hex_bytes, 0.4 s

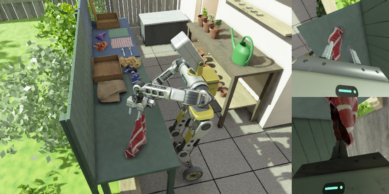R -66 1089 1051, -46 35 -81, 87 -1 -50, 2. L -97 947 886, -19 96 -18, -92 -11 37, 45. Base. Camera 2112, -2 66 75, 100 3 0

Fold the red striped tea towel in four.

67D68C62F96387387BFF985B734800800800800973800800800
